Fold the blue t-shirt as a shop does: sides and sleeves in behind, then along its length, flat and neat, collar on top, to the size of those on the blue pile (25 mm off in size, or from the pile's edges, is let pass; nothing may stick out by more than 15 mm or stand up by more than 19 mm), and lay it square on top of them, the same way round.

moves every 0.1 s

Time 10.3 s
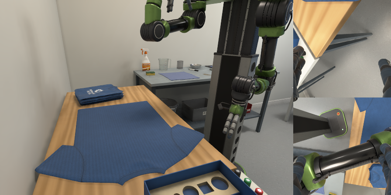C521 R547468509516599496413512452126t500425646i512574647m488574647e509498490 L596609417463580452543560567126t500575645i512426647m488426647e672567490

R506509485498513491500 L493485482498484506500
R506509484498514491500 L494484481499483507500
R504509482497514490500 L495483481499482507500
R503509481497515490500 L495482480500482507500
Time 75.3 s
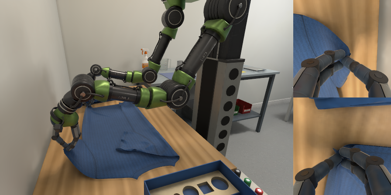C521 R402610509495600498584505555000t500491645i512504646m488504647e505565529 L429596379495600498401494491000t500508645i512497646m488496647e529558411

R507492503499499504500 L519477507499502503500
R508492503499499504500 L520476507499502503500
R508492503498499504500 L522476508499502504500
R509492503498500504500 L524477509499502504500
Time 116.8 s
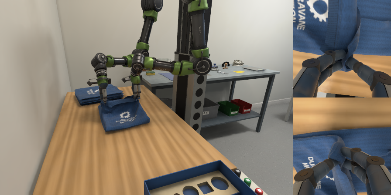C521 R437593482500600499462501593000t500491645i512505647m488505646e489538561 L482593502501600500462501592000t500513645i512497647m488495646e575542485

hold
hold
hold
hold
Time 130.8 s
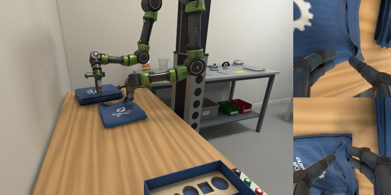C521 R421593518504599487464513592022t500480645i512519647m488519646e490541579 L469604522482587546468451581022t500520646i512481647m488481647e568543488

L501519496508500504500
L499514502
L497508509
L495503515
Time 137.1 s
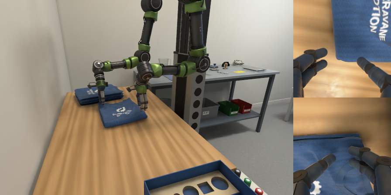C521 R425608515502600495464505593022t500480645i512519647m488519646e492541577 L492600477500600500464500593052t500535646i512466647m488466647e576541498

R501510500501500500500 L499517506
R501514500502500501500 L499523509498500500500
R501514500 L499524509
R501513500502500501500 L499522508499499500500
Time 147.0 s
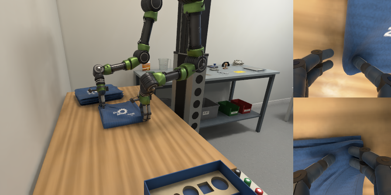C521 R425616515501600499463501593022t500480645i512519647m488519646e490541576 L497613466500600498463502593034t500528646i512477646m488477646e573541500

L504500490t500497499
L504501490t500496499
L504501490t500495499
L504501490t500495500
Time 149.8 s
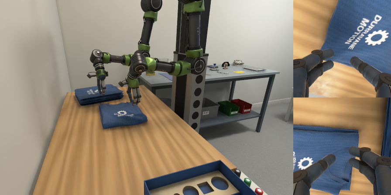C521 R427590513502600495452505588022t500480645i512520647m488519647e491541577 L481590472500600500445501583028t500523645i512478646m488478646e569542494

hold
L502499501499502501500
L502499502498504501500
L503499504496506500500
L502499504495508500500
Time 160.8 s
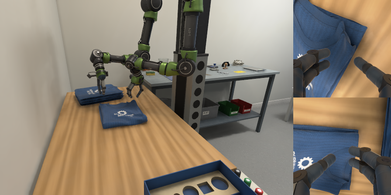C521 R427590513502600495452505588022t500480645i512520647m488519647e491541577 L478601524477597492578523559042t500530645i512471646m488471646e557544487

L500521499501500492500
L499522499501500491500
L499520499501500492500
L500517499501500493500
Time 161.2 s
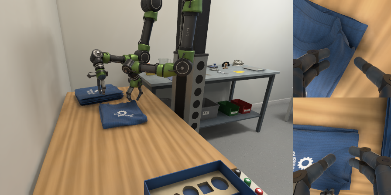C521 R427590513502600495452505588022t500480645i512520647m488519647e491541576 L478608523487599493579515559042t500530645i512471646m488471646e553544489

L500514499501500495500
L501511499501500496500
L500508499501500497500
L500505500
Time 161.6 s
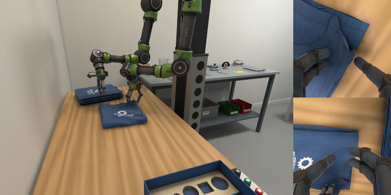C521 R427590513502600495452505588022t500480645i512520647m488519647e491541577 L478612523492599494580510559042t500530645i512471646m488471646e550543489

hold
hold
hold
hold
L501500500t500496500i500504500m500505500
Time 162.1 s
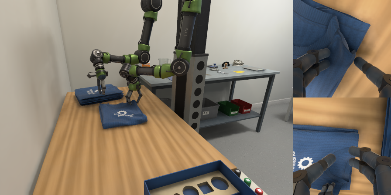C521 R427590513502600495452505588022t500480645i512520647m488519647e491541577 L478612523493600494580509559042t500530645i512471646m488471646e549543490

hold
L500500499t500496500i500504500m500505500
Lt500496500i500504500m500505500
L499499499t500496500i500504500m500505500
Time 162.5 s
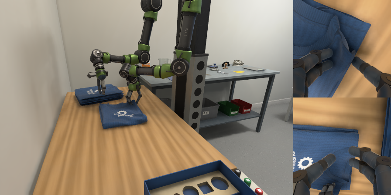C521 R427590513502600495452505588022t500480645i512520647m488519647e491541577 L478613523493600494580509559031t500525645i512476646m488477646e549543490

Lt500496500i500504500m500505500
L499500499t500496500i500504500m500505500
L500500499t500496500i500504500m500505500
L500500499t500496500i500504500m500505500
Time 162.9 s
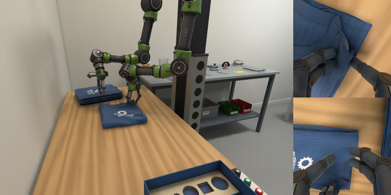C521 R427590513502600495452505588022t500480645i512520647m488519647e491541577 L477613523493600494580509559021t500520645i512481646m488483647e549543490

L500499499t500496500i500504500m500505500
L500499499t500496500i500504500m500505500
L499499499t500496500i500504500m500505500
Lt500496500i500504500m500505500
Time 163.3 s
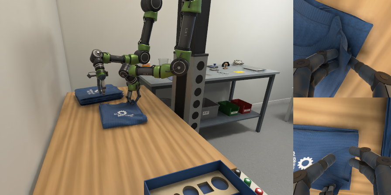C521 R427590513502600495452505588022t500480645i512520647m488519647e491541577 L477612522493600494580509559011t500515645i512485646m488489647e549543490

L499500499t500496500i500504500m500505500
Lt500496500i500504500m500505500
L500500499t500496501i500504501m500505500
Lt500496500i500504500m500506499
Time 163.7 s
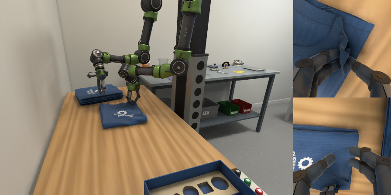C521 R427590513502600495452505588022t500480645i512520647m488519647e491541577 L476613522493600494580509559003t500511646i512489647m488493647e548543490

Lt500495500i500505500m500506500
Lt500494499i500506499m500506499
Lt500499499i500506499
Li500507499m500504498
Li500507499
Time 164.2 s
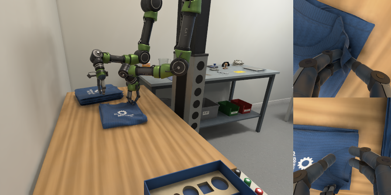C521 R427590513502600495452505588022t500480645i512520647m488519647e491541577 L476613522493600494580509559001t500512646i512493648m488495648e548543490

Li500507499
Lt500493497i500505497m500507497
Lt500484493i500511494m500513494
Lt500477488i500516490m500519490
Lt500476487i500518490m500520489
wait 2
L500497501t500477488
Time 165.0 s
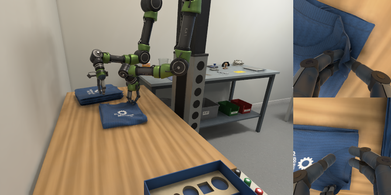C521 R427590513502600495452505588022t500480645i512520647m488519647e491541577 L476613522493600494580509559000t500511645i512495647m488496647e548543490

L500495502
L500492504500500501500
L500491505
L499490506500500502500
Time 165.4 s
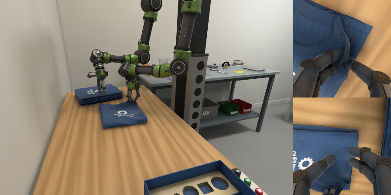C521 R427590513502600495452505588022t500480645i512520647m488519647e491541577 L476610523492600494580510559000t500511645i512495647m488496648e548543490

L498490508500500503500
L498490510
L498490511500500503500
L497492512
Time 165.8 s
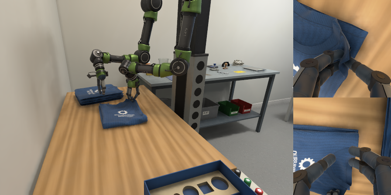C521 R427590513502600495452505588022t500480645i512520647m488519647e491541577 L475607526489599494580512559000t500511645i512495647m488495648e548543490

L497495512500500503500
L497498513
L497499512501500503500
L497500511
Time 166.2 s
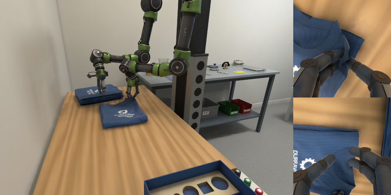C521 R427590513502600495452505588022t500480645i512520647m488519647e491541577 L474607529487599494579514559000t500511645i512495647m488495648e548543491

L498501509
L499501506500500501500
hold
hold
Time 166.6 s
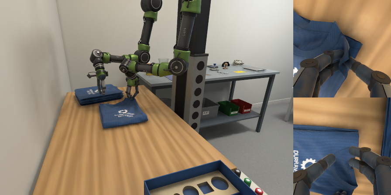C521 R427590513502600495452505588022t500480645i512520647m488519647e491541577 L473607531486599494579515559000t500511645i512495647m488495648e547543491

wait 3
L503500502
L504501504500500499500
L505502506501500498500
L505503506
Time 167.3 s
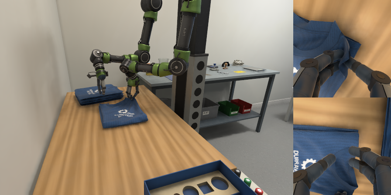C521 R427590513502600495452505588022t500480645i512520647m488519647e491541577 L474607532486599495579514559000t500511645i512495647m488495648e547543491

L505505506501500497500
L505507506501500497500
L505508506501500497500
L504508505501500497500
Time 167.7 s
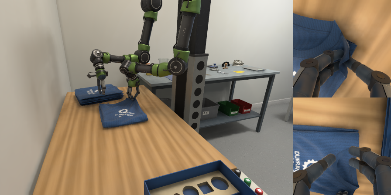C521 R427590513502600495452505588022t500480645i512520647m488519647e491541577 L475609534489599496580511560000t500511645i512495647m488495648e546543492

L503508504
L502507502501500498500
hold
R501499500 L502502501
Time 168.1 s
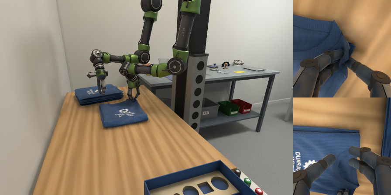C521 R427590513502600495452505588022t500480645i512520647m488519647e491541577 L476612535492600497580509560000t500511645i512495647m488495648e545543492

hold
hold
L501500500
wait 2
L504500502i500517491m500520490
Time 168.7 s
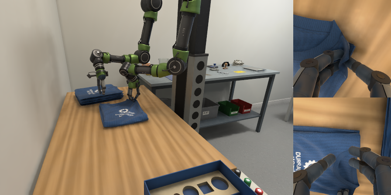C521 R427590513502600495452505588022t500480645i512520647m488519647e491541577 L476612535492600497580508560000t500511645i512495647m488495648e545543492

L508499505t500485492i500509494m500511493
L509498506t500499498i500495499m500496498
L507495505t500510500i500486500m500485499
L506494503t500513501i500485501m500484500
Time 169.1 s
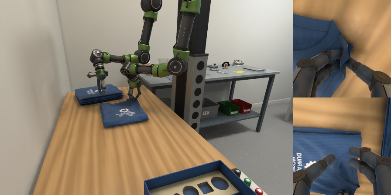C521 R427590513502600495452505588022t500480645i512520647m488519647e491541576 L478612537492600497580509560005t500512644i512490646m488491646e546543492

L505493502t500512501i500487500m500486500
L504489502500498501500t500505500i500494500m500494500
L503485501500496502500t500501500i500499500
L503482500500495503500t500499500
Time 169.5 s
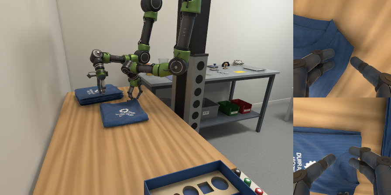C521 R427590513502600495452505588022t500480645i512520647m488519647e491541576 L479609537491600497579509561028t500523645i512478646m488479646e547543491

L503481499500494503500
L503480499500494503500
L503481498500493503500
L503485494500489502500
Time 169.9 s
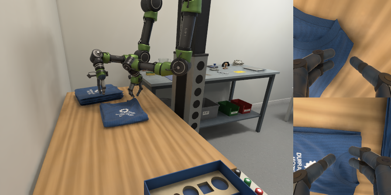C521 R427590513502600495452505588022t500480645i512520647m488519647e491541576 L479603537488599496574512566027t500522645i512479647m488479646e550543490

L503490490501485501500
L503494486502481500500
L504496485502480499500
L504496484502479499500
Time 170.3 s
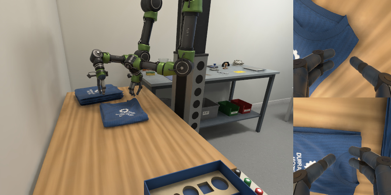C521 R427590513502600495452505588022t500480645i512520647m488519647e491541576 L480600533488599495562511578026t500522645i512479647m488479646e555544488

L504497484502479499500
L504497484503478500500
L504497484503478500500
L504497484503479500500
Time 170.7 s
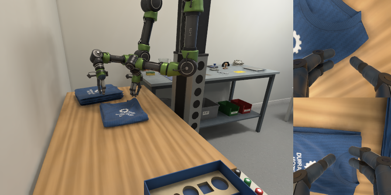C521 R427590513502600495452505588022t500480645i512520647m488519647e491541576 L481599528491599496542508590026t500522645i512479647m488479646e560544486

L504496485502479499500
L504496485502479499500
L504497485502479499500
L504497484503479500500
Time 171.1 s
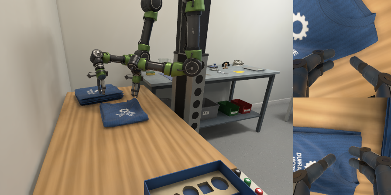C521 R427590513502600495452505588022t500480645i512520647m488519647e491541576 L482598523493600496521505598026t500522645i512479647m488479646e565543485

L504497485502480500500
L503498489502485500500
L502498494
hold
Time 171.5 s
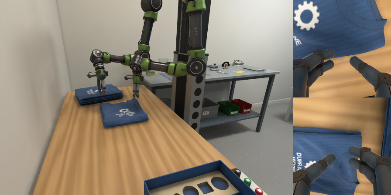C521 R427590513502600495452505588022t500480645i512520647m488519647e491541576 L483598520494600498503503600026t500522645i512479647m488479646e570542484

hold
hold
Rt500496500i500504500m500505500 L503499493500496500500t500505500i500495500m500496500
Rt500487500i500512500m500513500 L505498486500492500500t500513500i500487500m500487500
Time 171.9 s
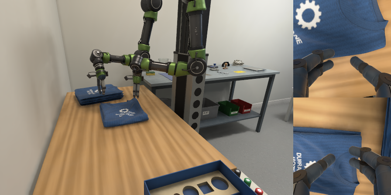C521 R427590513502600495452505588026t500478645i512521647m488521647e491541576 L483598519494600498501502600031t500525645i512477647m488477646e570542484

Rt500479500i500520500m500521500 L506497479500488500500t500521500i500479500m500479500
Rt500475500i500525500m500526500 L507497474500486500500t500525500i500474500m500474500
Rt500473500i500527500m500527500 L506497471500484500500t500527500i500472500m500473500
Rt500475500i500525499m500525499 L505497468500483500500t500526500i500472500m500477500
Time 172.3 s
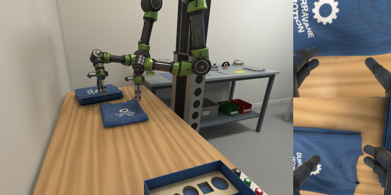C521 R427590513502600495452505588077t500452646i512546648m488546647e491541576 L484597512494600497488502599082t500550646i512451647m488451647e575541485

Rt500473500i500528499m500528499 L504497466500483499500t500524500i500475499m500479500
Rm500519499 L502497465500482499500
Rm500512499 L499498464500481499500t500508499m500490499
Rm500503500 L497498464500480500500m500494500
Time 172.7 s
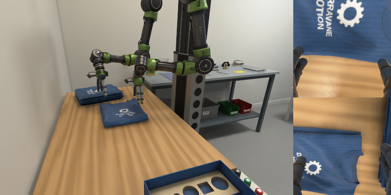C521 R427590513502600495452505588126t500425646i512574646m488574646e491541576 L485596500496600497467502594126t500574645i512426646m488429647e579541488

L493499465500480500500t500501500m500496500
L491499466500480500500
L489500468500479500500
L487501470500479500500
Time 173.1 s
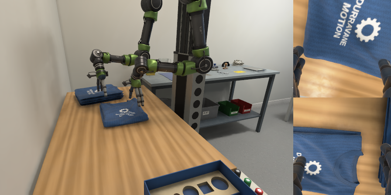C521 R427590513502600495452505588126t500425646i512574646m488574647e491541576 L482596489497600497447501585126t500575646i512426646m488426647e578541492

L485502472501478500500
R501500501500499501500 L483503474501479500500
R503501503500496501500 L482504477500478500500
R505502504500493501500 L481505479500479500500
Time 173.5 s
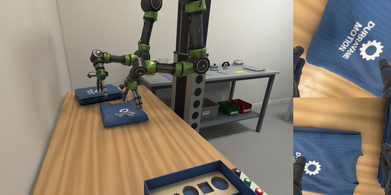C521 R428590513501600495450505587126t500425646i512574646m488574647e491541577 L477597481498600497429500571126t500575646i512426646m488426647e574542493

R508504506501490502500 L482506483500479499500
R510506508501488502500 L482506485500479500500
R514508509501486502500 L483507488500479500500
R516509509501485502500 L484508490500480500500
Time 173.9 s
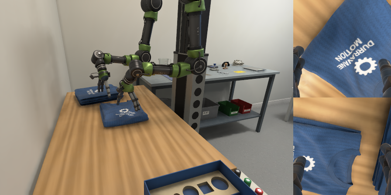C521 R431592515500600496439503580126t500425646i512574646m488574647e493542577 L471599476499600498415501553126t500575646i512426646m488426647e570542492

R520509508501484502500 L486508493501480500500
R522510508501483503500 L488508495501481500500
R525511507501483503500 L490509497501481500500
R526512506501482503500 L492508499500482500500
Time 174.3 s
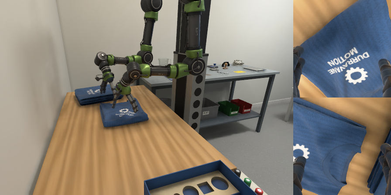C521 R437596518497600497426500567126t500425646i512574646m488574647e496542579 L467602474500600499406501534126t500575646i512426646m488426647e567543491

R528513505501482503500 L494508500500483500500
R528513504501482502500 L495508501500484500500
R528513503501482502500 L497507502500485500500
R526512503501482502500 L498506502500487500500
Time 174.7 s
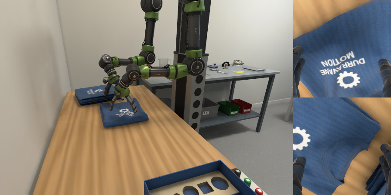C521 R445600519495600498415497552126t500425646i512574646m488574647e501543582 L465605475501600499402501517126t500575646i512426646m488426647e567543490

R524512502501482503500 L500504502500491500500
R522511502501482503500
R518510501501483503500
R515508500501484502500 L501500501500499500500
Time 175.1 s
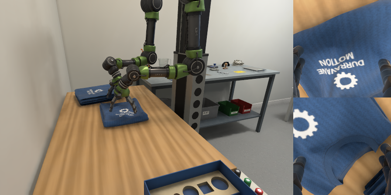C521 R451603519492600497406494535126t500425646i512574646m488574647e504543584 L465606475501600499401501511126t500575646i512426646m488426647e567543490

R512508501501485502500
R509506500501485502500
R506505501501486502500
R504505500501488501500 L500500500
